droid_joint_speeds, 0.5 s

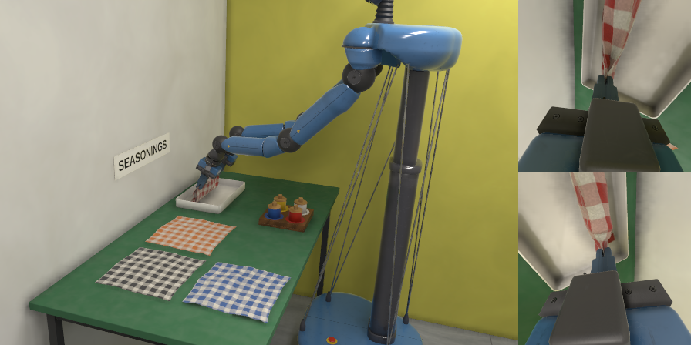R joints -14 38 46 -7 -59 -74, 724 -84 891, 43 0 -90, 90 0 43, 2. L joints -10 36 49 -5 -60 -78, 726 115 891, 43 0 -90, -90 0 -43, 3. Torso joints 764. Base. Camera -81 1924 1614, 27 -91 -31, -95 -30 4

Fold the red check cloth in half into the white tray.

[-0.02, -0.17, 0.13, -0.02, 0.02, 0.03, 0.97, -0.01, -0.17, 0.13, 0.00, 0.02, 0.02, 1.00, 0.000, 0.000, 0.000, 0.000]
